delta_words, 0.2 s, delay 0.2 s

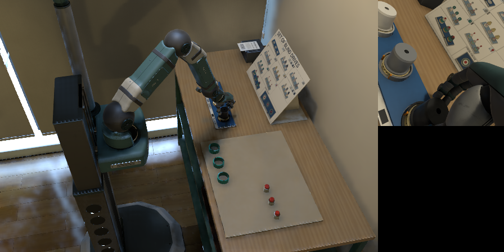R 155 1365 1411, 0 100 0, 77 0 64, 39, tips 15 19 124, 24 73 126, 7 73 125. Base. Camera 1434, -1 72 69, 100 1 0

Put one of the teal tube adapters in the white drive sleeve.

R left 4 up 36 near 14 cw 1 open 25t500488500i500513500m500514500
